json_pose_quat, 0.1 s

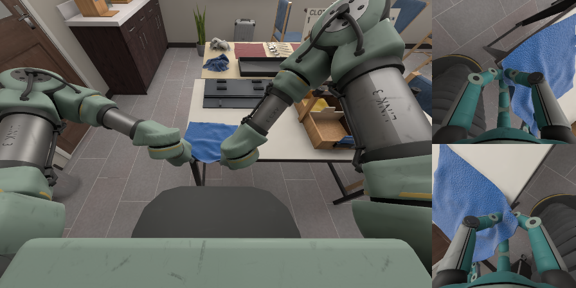R 396 -57 17, 42 0 -91, -91 0 -42, 0, tips 0 -10 145, 5 4 143, -5 2 143. L 401 126 23, 39 0 -92, 92 0 39, 0, tips 0 9 145, 5 -3 144, -6 -4 145. Base. Head 0 54. Camera 99 1 527, 58 0 -81, 0 -100 0
{"right": {"position": [0.396, -0.057, 0.017], "rotation": [0.153, -0.689, 0.692, -0.154], "gripper": 0.000, "thumb": [0.000, -0.010, 0.145], "index": [0.005, 0.004, 0.143], "middle": [-0.005, 0.002, 0.143]}, "left": {"position": [0.401, 0.126, 0.023], "rotation": [0.140, 0.693, 0.693, 0.140], "gripper": 0.000, "thumb": [0.000, 0.009, 0.145], "index": [0.005, -0.003, 0.144], "middle": [-0.006, -0.004, 0.145]}, "base": [0.000, 0.000, 0.000], "head": [0.001, 0.943]}

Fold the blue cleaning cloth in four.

{"right": {"position": [0.396, -0.057, 0.020], "gripper": 0.010, "thumb": [0.000, 0.007, 0.134], "index": [-0.014, -0.008, 0.128], "middle": [0.014, -0.008, 0.129]}, "left": {"gripper": 0.015, "thumb": [0.000, -0.009, 0.134], "index": [-0.016, 0.009, 0.127], "middle": [0.017, 0.009, 0.127]}}
